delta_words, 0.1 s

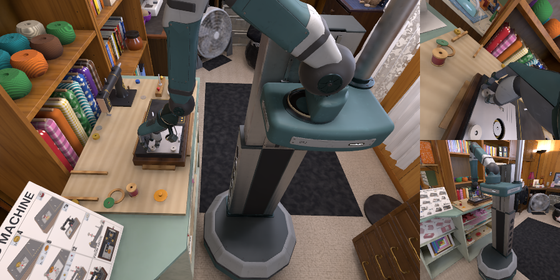R -191 641 527, -2 100 0, -99 -2 17, 0, tips 4 37 124, 27 58 126, 6 45 69. Base. Camera 1606, 2 75 66, 100 -2 0

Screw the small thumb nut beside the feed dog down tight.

R right 0 tipaway 0 open 1t512509498i495488496m500500499 B500500500
